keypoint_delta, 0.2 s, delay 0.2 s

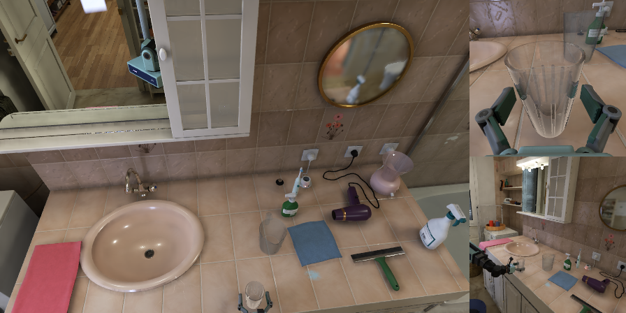R 95 1237 412, -9 17 98, 100 1 9, 96. Base. Camera 2132, 1 73 69, 100 -2 0

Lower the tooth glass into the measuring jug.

R485433505529560497529569463 B500500500
